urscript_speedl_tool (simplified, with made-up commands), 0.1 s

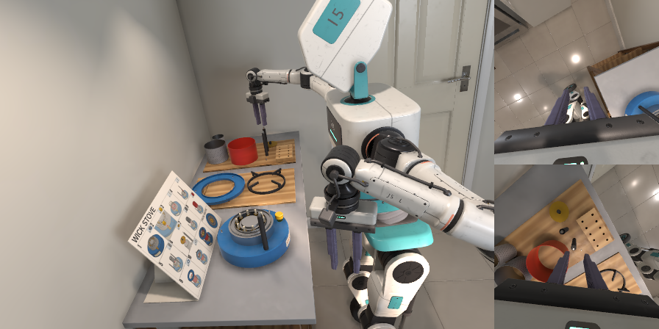R -30 612 1661, 0 100 -2, 66 -1 -75, 36. L 124 572 550, 0 100 0, -92 0 40, 37. Base. Camera 829, -8 45 89, 98 18 0

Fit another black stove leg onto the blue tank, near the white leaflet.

right: speedl(in_tool([0.000, -0.007, 0.073, 0.00, 0.00, 0.00]), a=5)
right: rq_move(184)
left: speedl(in_tool([0.000, 0.000, 0.000, 0.00, 0.00, 0.00]), a=5)
left: rq_move(182)
set_base([0.000, 0.000, 0.00])
